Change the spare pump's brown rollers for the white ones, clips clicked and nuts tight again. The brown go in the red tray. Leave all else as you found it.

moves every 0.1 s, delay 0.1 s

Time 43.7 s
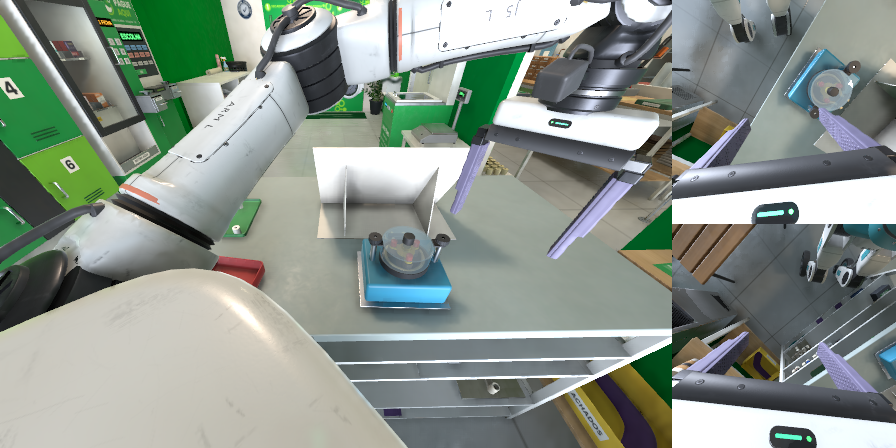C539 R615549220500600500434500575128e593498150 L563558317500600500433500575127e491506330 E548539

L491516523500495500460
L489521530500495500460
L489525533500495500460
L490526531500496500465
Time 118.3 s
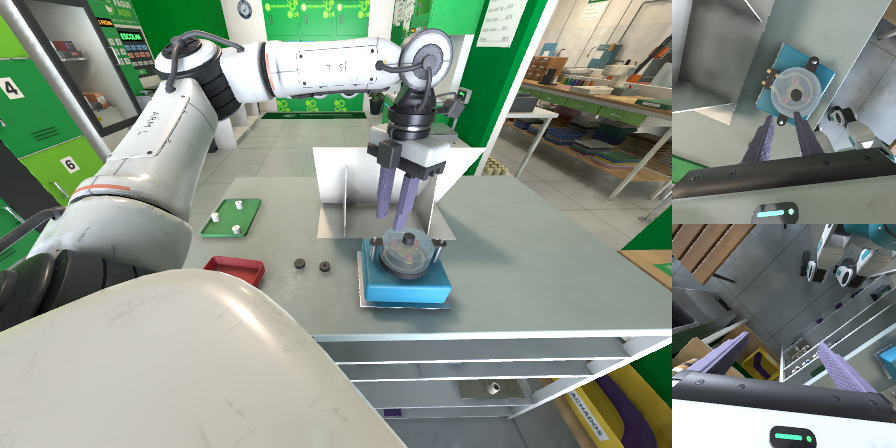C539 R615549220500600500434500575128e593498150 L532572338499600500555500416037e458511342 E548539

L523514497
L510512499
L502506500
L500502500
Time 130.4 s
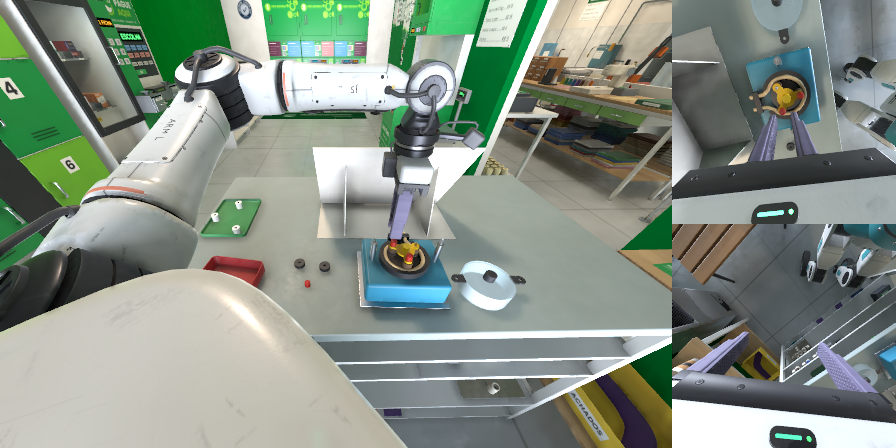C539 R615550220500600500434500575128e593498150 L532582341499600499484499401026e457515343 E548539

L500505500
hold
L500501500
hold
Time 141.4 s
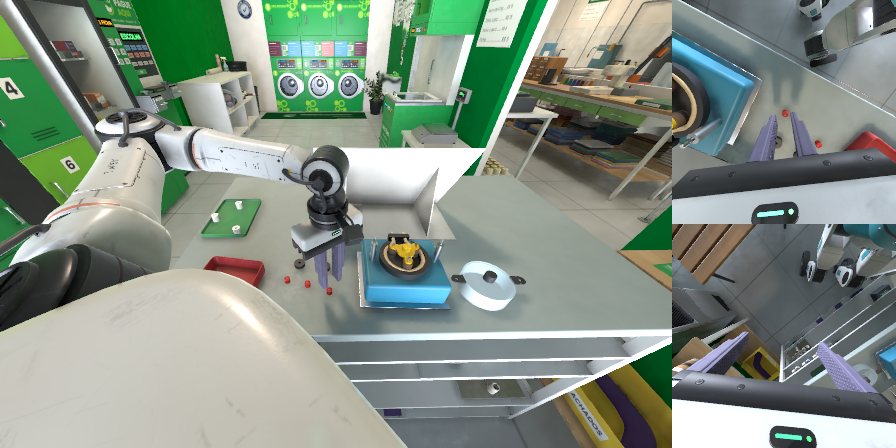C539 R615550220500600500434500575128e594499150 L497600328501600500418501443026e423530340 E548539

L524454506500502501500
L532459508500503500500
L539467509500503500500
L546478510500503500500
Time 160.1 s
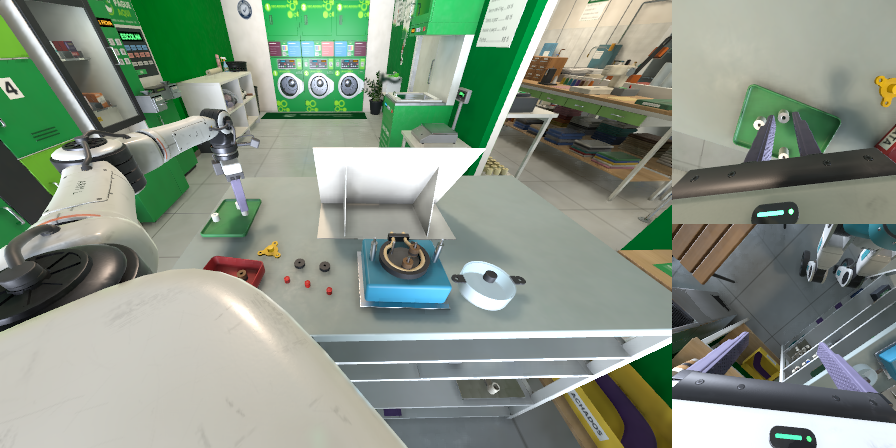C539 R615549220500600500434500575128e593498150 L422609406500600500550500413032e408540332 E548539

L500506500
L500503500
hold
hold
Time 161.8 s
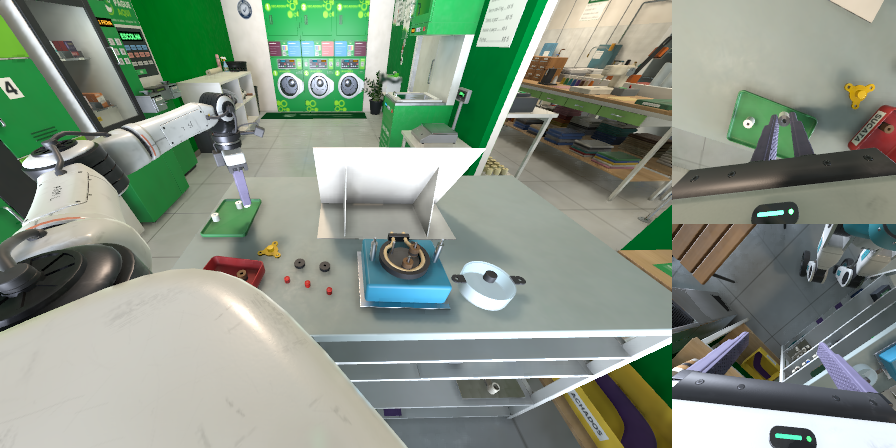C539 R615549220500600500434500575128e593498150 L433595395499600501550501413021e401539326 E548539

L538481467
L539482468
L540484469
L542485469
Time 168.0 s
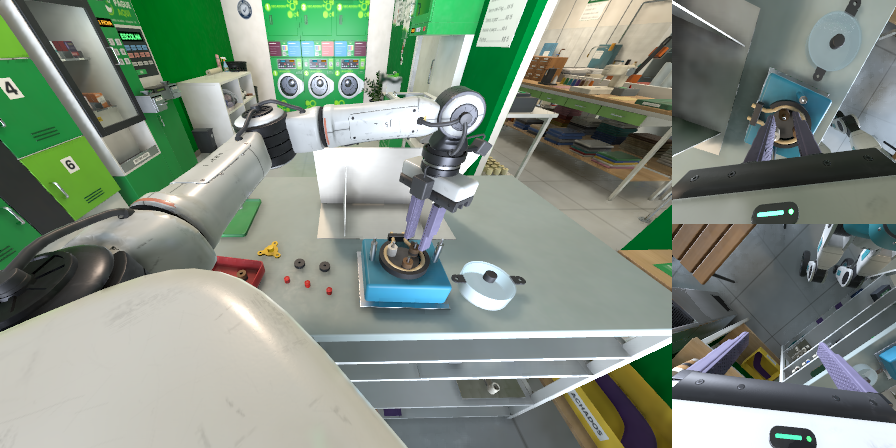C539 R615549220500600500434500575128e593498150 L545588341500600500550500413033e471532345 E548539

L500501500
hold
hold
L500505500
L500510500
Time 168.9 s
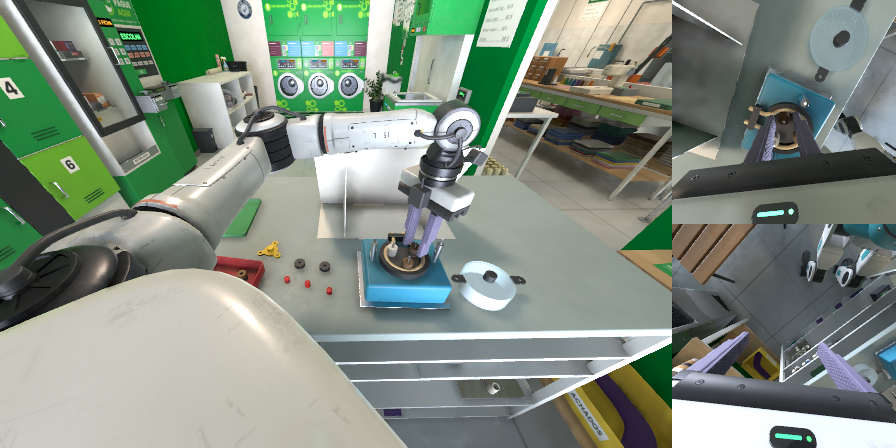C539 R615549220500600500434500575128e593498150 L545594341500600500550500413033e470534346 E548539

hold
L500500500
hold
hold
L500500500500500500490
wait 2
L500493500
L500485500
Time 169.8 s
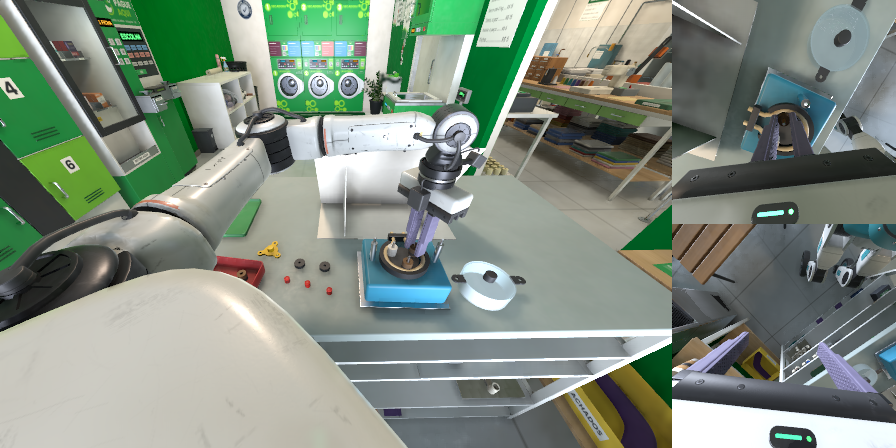C539 R615549220500600500434500575128e593498150 L545594341500600500550500413020e470534346 E548539

L500477500
L498473500
L492472500
L482474500
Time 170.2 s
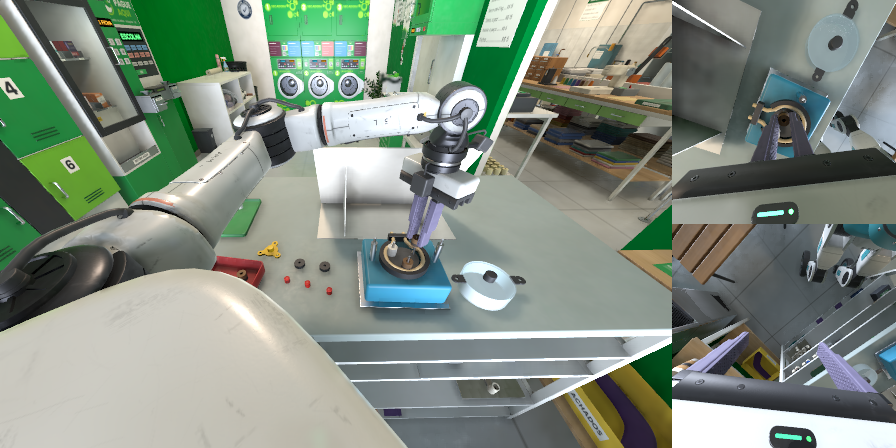C539 R615549220500600500434500575128e593498150 L544583341500600500550500413020e469529345 E548539

L467480499
L454487498e458495503
L448493499
L446498498
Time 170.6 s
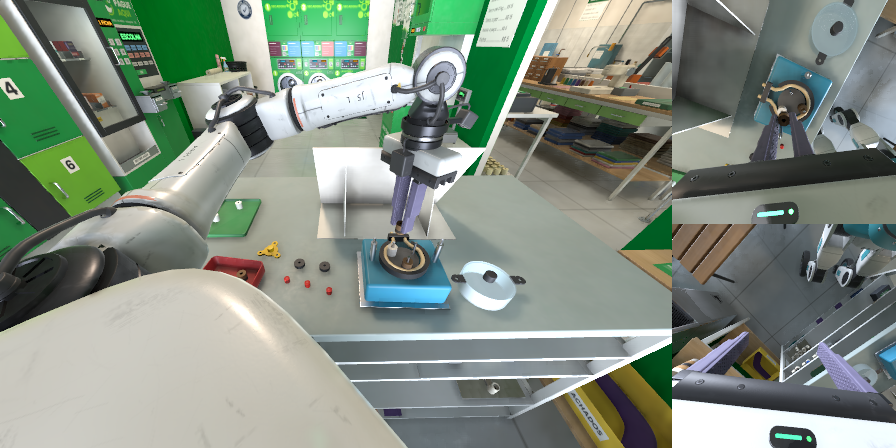C539 R615549220500600500434500575128e593498150 L528575341501600501550500413020e452528346 E548539

L445503498
L445505498
L445507499
L445509498
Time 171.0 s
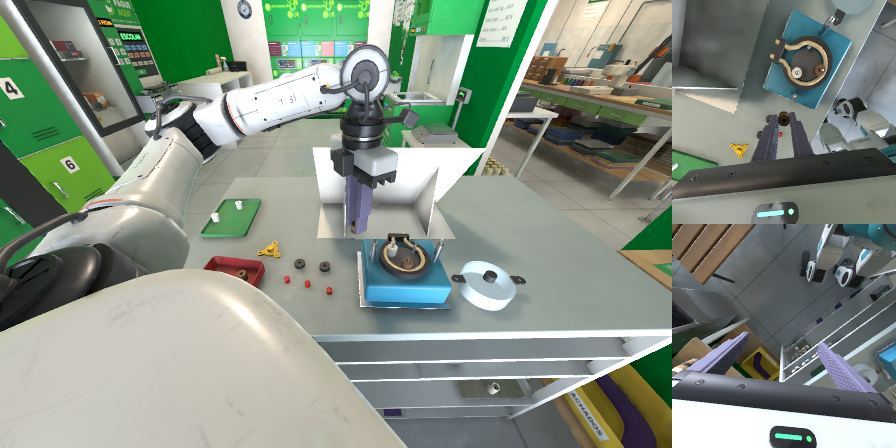C539 R615549220500600500434500575128e594498150 L504576340501600501550500413020e429532343 E548539

L446510498
L446511499
L446512499
L447513498
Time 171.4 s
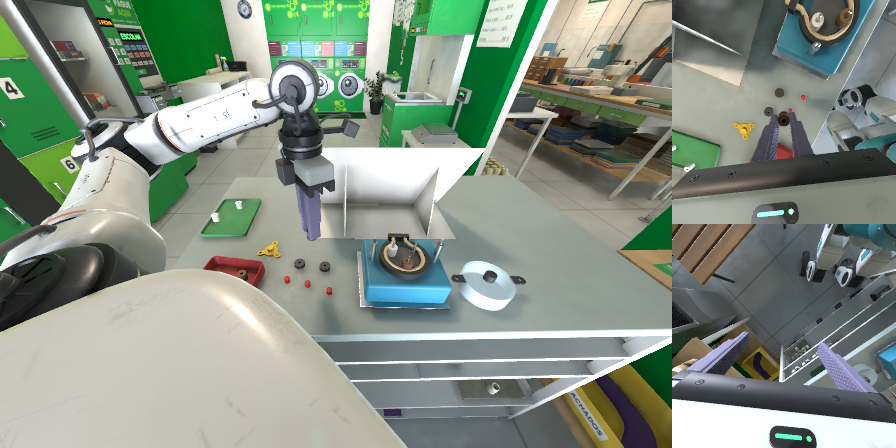C539 R615550220500600500434500575128e593498150 L480581340501600501550500413020e406538330 E548539

L448514498
L448515499e463514455
L448516499e466509451
L449518498e469496446
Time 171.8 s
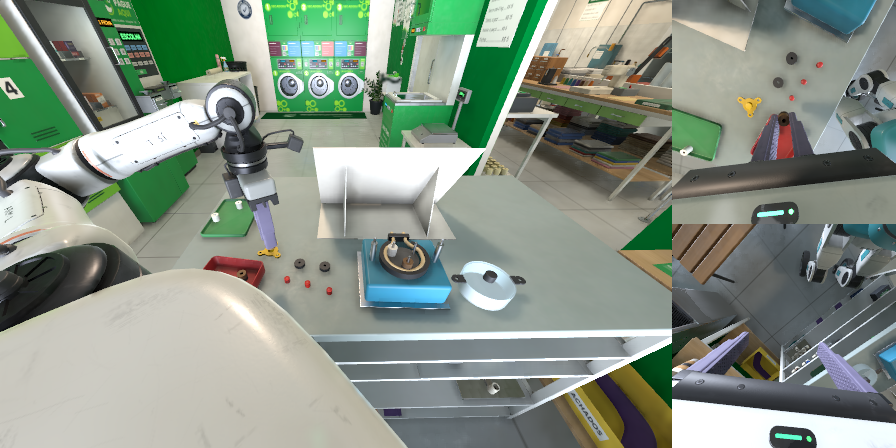C539 R615549220500600500434500575128e593498150 L457587339501600500550500413020e388543310 E548539

L450520498e474485445
L454521499e482489451
L464522500
L476520500
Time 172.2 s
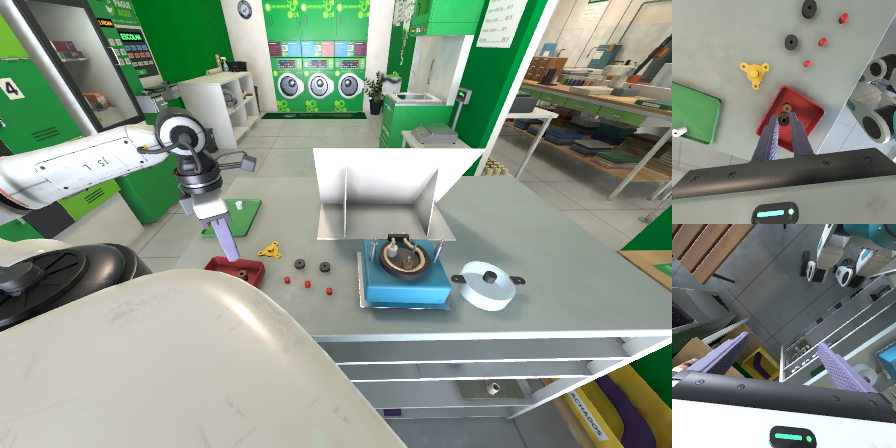C539 R615550220500600500434500575128e594499150 L436597339500600500550500413020e379539288 E548539

L488514500
L497507500
L500503500
hold
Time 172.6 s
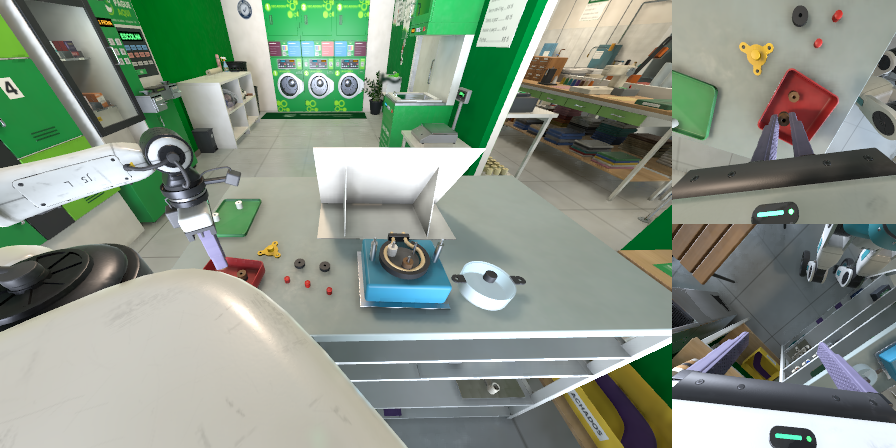C539 R615549220500600500434500575128e593498150 L432602339500600500550500413020e379539285 E548539

hold
hold
L501508500
L500517500
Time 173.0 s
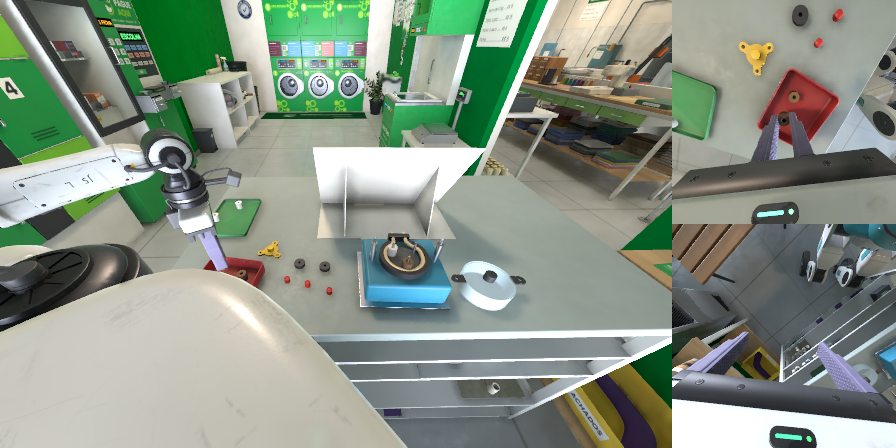C539 R615549220500600500434500575128e593498150 L432603339500600500550500413020e379539285 E548539

L500521500
L500519500
L500513500
L500506500500500500511e499504500
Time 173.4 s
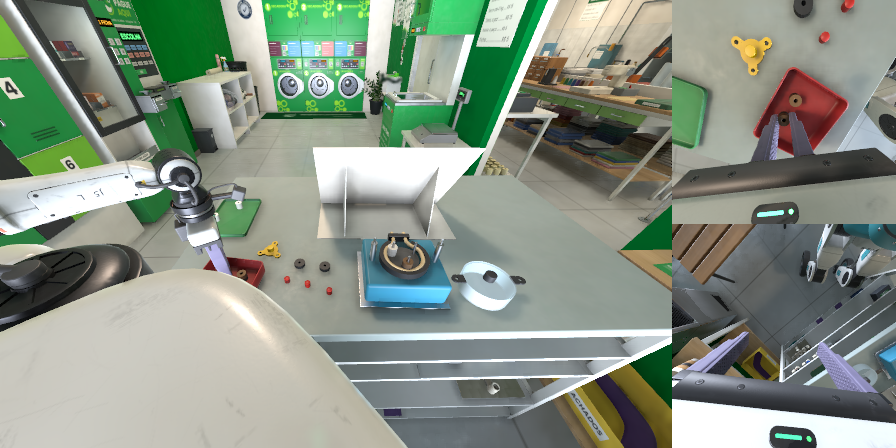C539 R615549220500600500434500575128e593498150 L432611339500600500550500413020e379538286 E548539

L500502500
hold
hold
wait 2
L500498500
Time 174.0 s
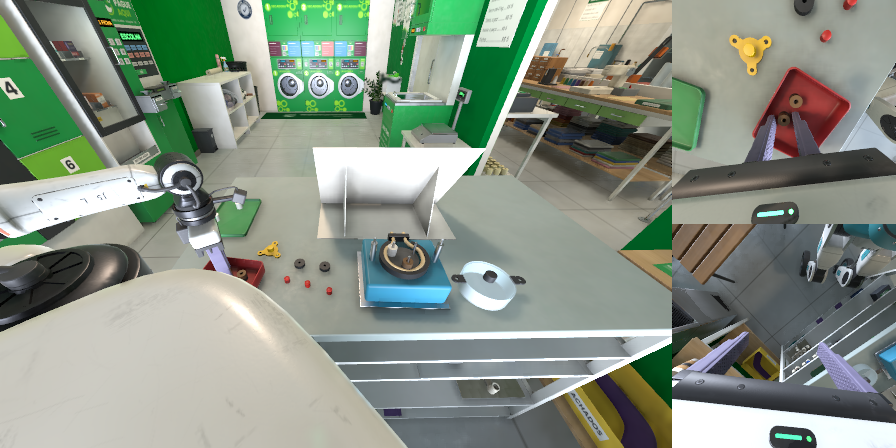C539 R615549220500600500434500575128e593498150 L432612339500600500550500413031e379539286 E548539

L500494500500500500503
L497485505500499500500
L494476512500498500500
L487474524500497500500
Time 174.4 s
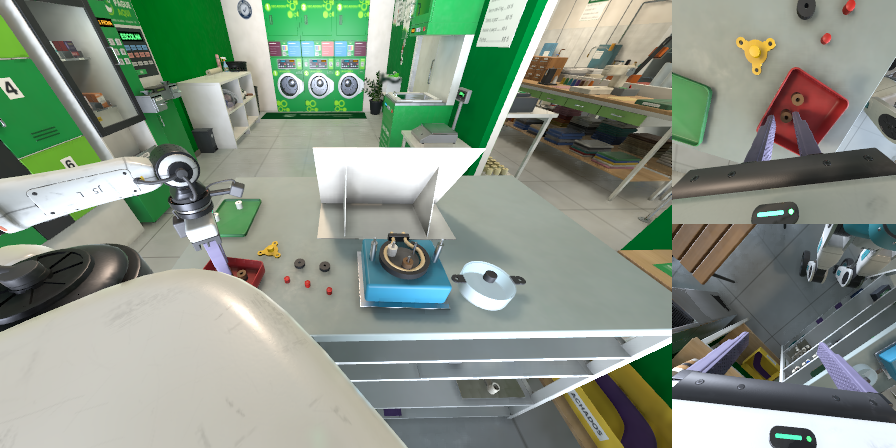C539 R615549220500600500434500575128e593498150 L430605341500600500551500414034e379539286 E548539

L480477536500497500500e504501517
L476484543500498500500e506502522
L474490546500498500500e508500525
L474495547500497501500
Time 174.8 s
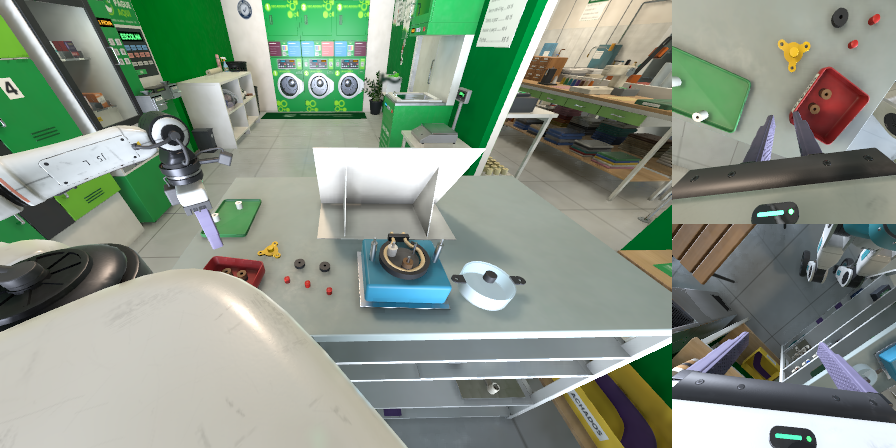C539 R615550220500600500434500575128e594498150 L421598359501600499554499416034e381539295 E548539

L474499548
L473502549501498501500
L473506548501497501500
L474510547501497501500e518503531
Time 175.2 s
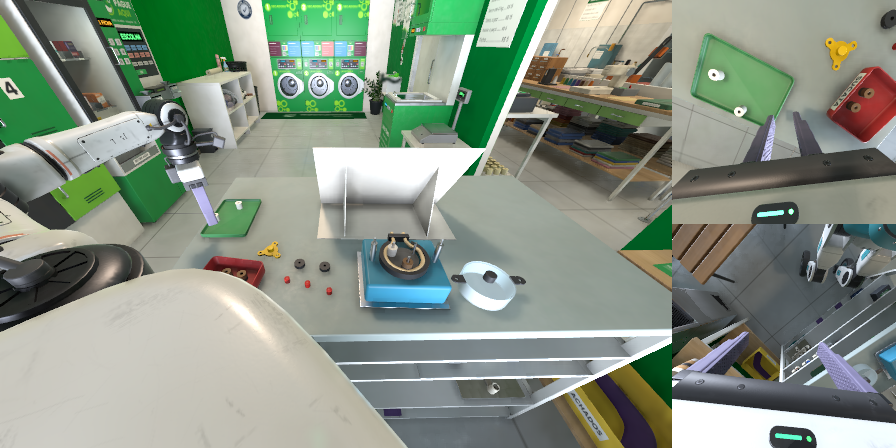C539 R615550220500600500434500575128e594498150 L409598380501600499558498418034e388537309 E548539

L476513543502497501500e519505530
L481516533502497501500
L487518522501498502500
L493513511501499502500
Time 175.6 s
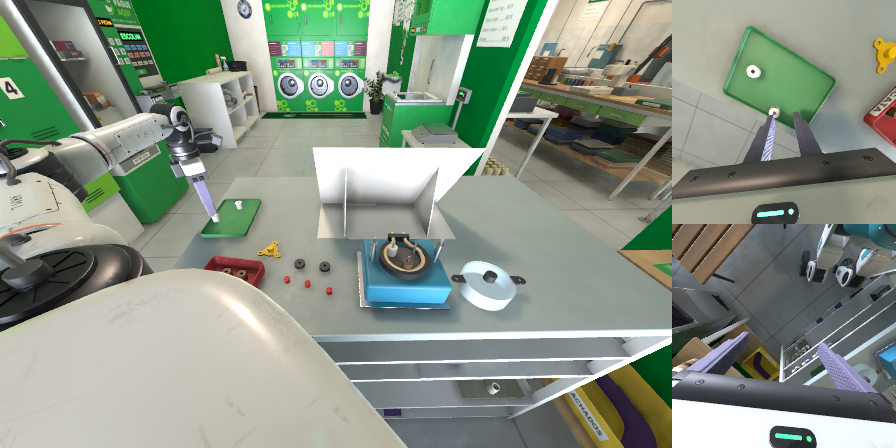C539 R615550220500600500434500575128e594498150 L401605395501600499561499421034e396539320 E548539

L498507504
hold
hold
hold
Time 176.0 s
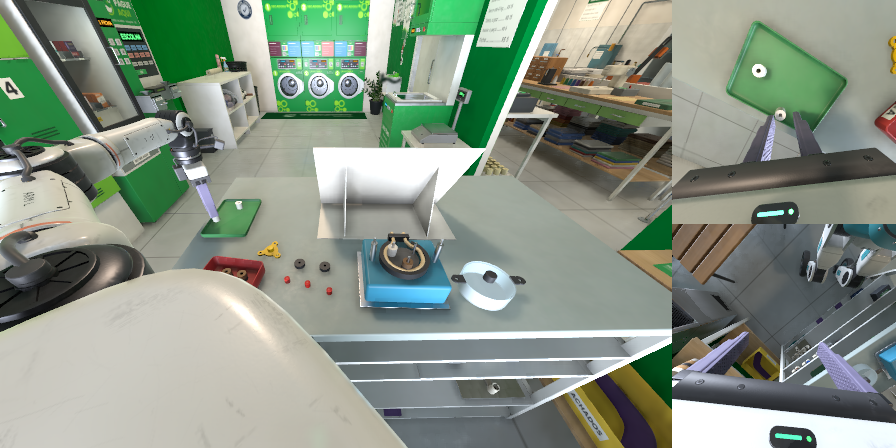C539 R615550220500600500434500575128e593498150 L401606396500600500561500421034e396539321 E548539

L499505504
L498509507
L499512505
L500511502500500500479
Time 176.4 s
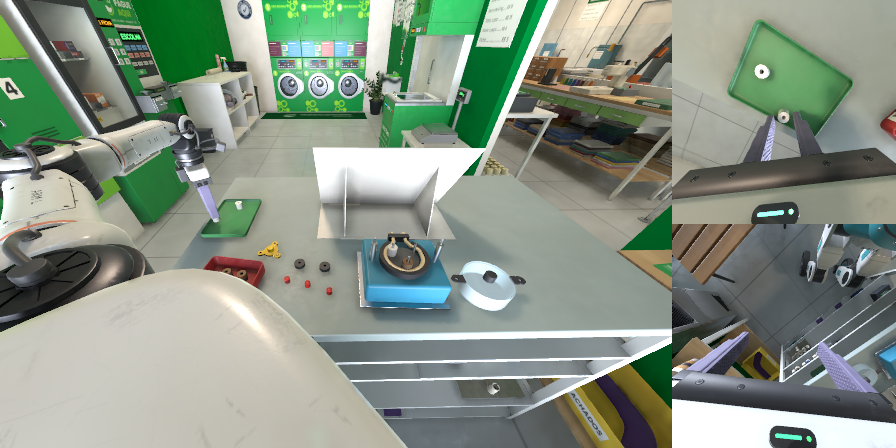C539 R615550220500600500434500575128e593498149 L400610397500600500561500421034e398539322 E548539

L500507501
L500504500
hold
hold
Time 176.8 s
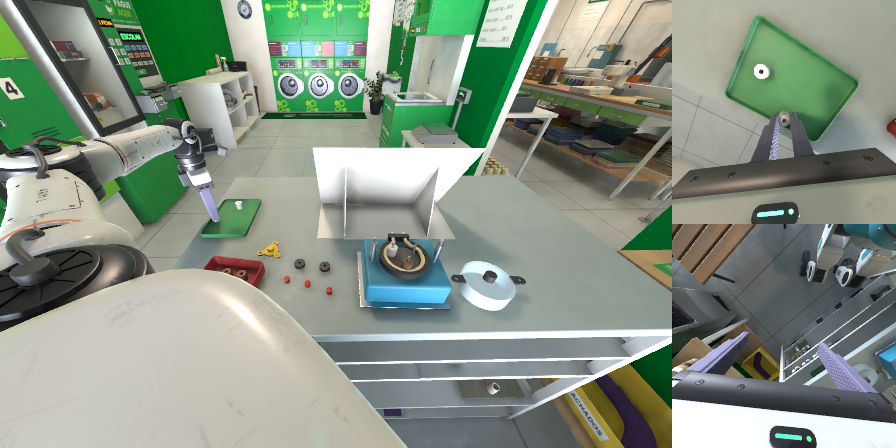C539 R615550220500600500434500575128e593498150 L400612398500600500561500421020e398539323 E548539

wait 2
L500493500500500500490
L502486500
L508481497
L517478493
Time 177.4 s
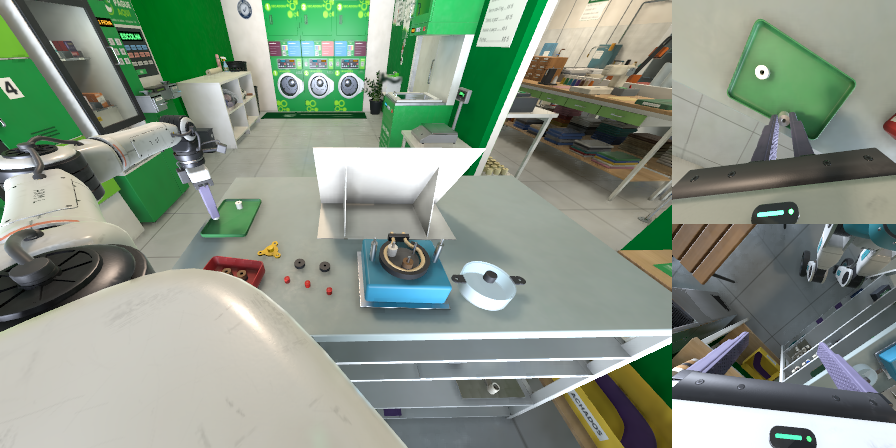C539 R615550220500600500434500575128e594498150 L401608397500600500561500421020e397538322 E548539

L529477489
L539477485
L544479483
L546481482
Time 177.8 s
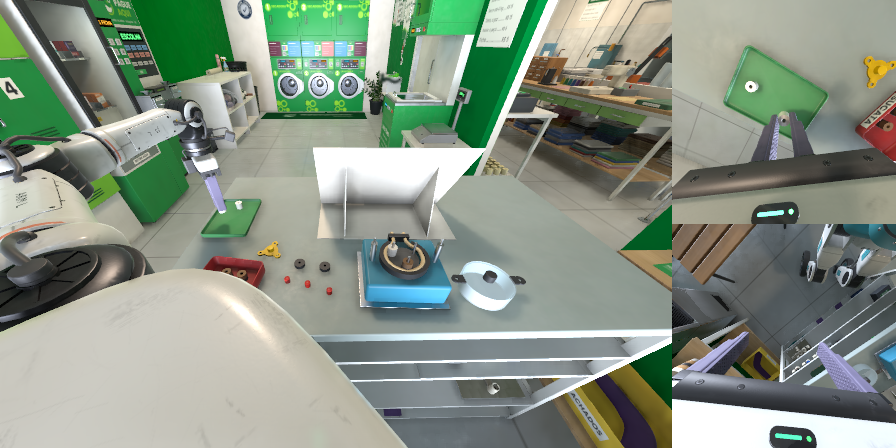C539 R615550220500600500434500575128e593498150 L415598392499600501561501421020e395538319 E548539

L548483482e502503504
L549484481e506504507
L549485481499500499500
L549486482
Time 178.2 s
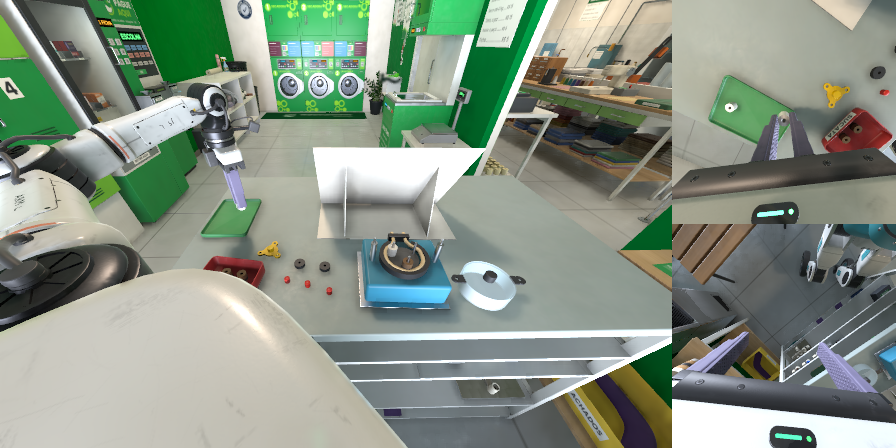C539 R615549220500600500434500575128e593498150 L436590384499600501561501421020e397538322 E548539

L548487482
L548487481
L549488481
L549488481
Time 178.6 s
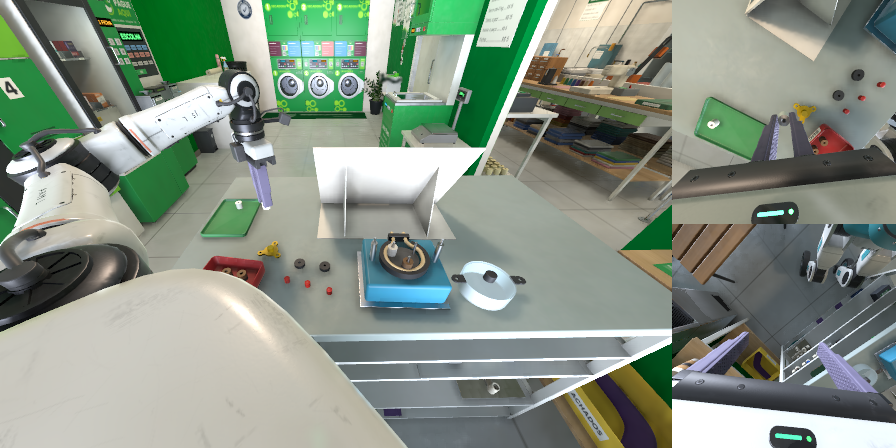C539 R615549220500600500434500575128e593498150 L457584375499600501561501421020e404538329 E548539

L549489481
L548490481
L549490482
L549491481e534495518
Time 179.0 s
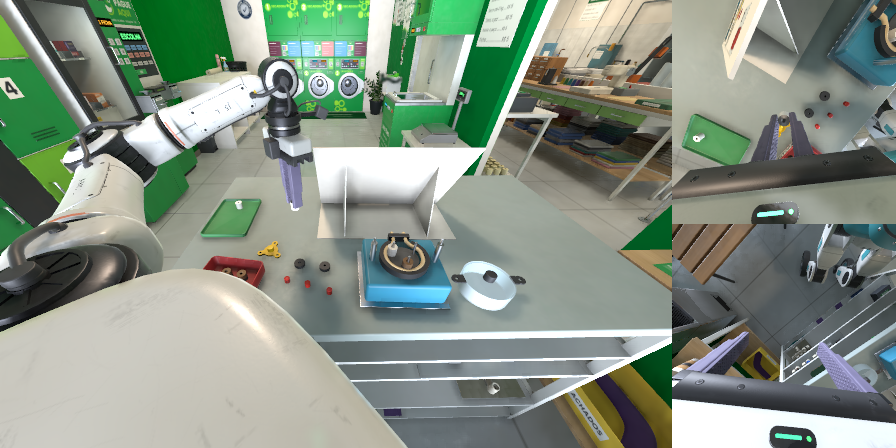C539 R615549220500600500434500575128e593498150 L479579367499600500561501421020e417538338 E548539

L549492481e536493517
L549492482e537493515
L550494481
L550495481e542492511
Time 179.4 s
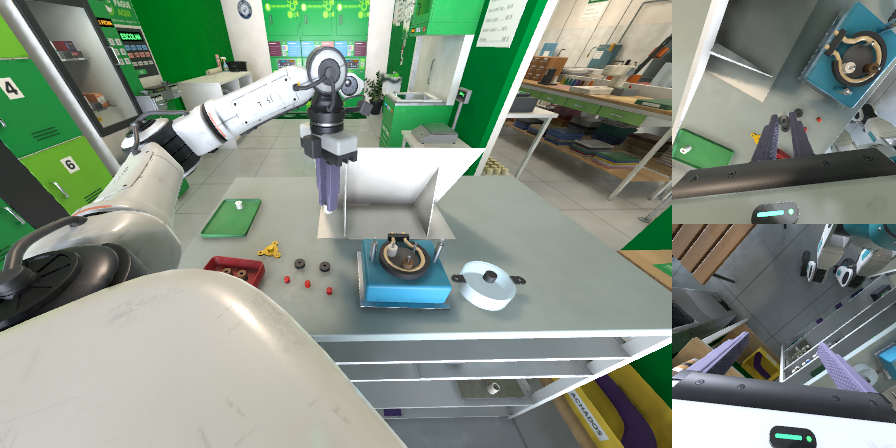C539 R615550220500600500434500575128e593498150 L500576358499600500561501421020e435535345 E548539

L550496481e539487507
L549497481e539483504
L549499481e540484501
L549502482e542490499
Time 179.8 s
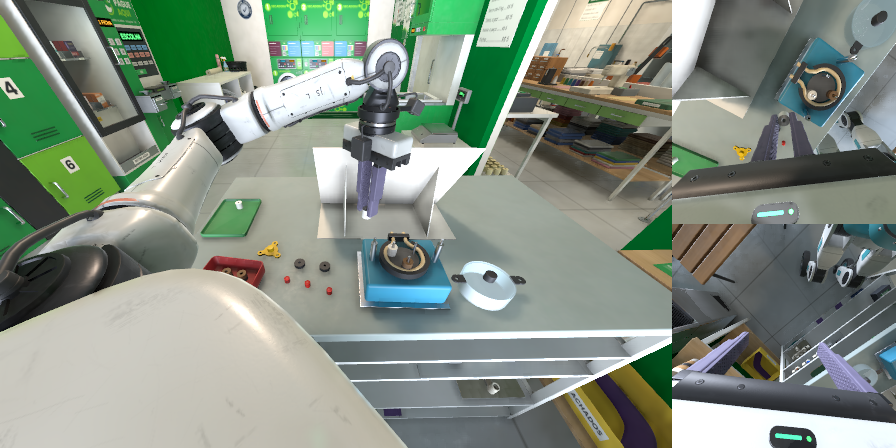C539 R615550220500600500434500575128e593499150 L522574349499600500561500421020e453528346 E548539

L547508482
L543513484
L530518489
L517520494
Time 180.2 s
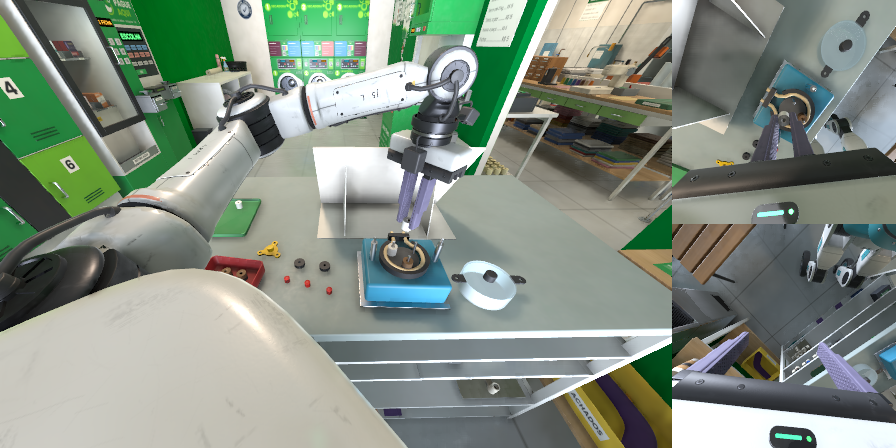C539 R615549220500600500434500575128e593498150 L542578342499600500561501421020e470528345 E548539

L507514497
L502506499
hold
hold
